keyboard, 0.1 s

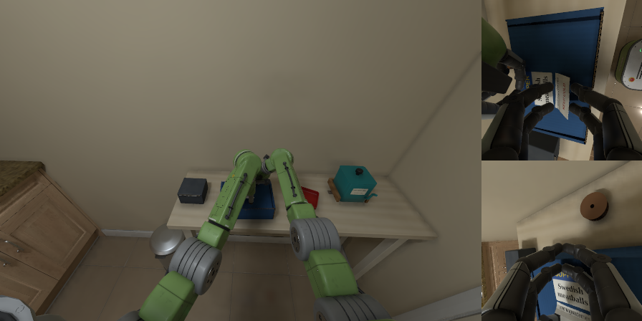R 31 620 609, -51 78 36, 80 59 -14, 0, tips 19 -5 146, 18 8 146, -18 6 144, -18 -7 146. L 25 610 495, 2 97 26, -2 26 -97, 25, tips 18 21 147, 18 -20 147, -18 -20 146, -18 20 146. Base. Camera 725, 0 64 77, 100 0 0

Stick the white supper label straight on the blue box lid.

R> r2 L> r7 s3
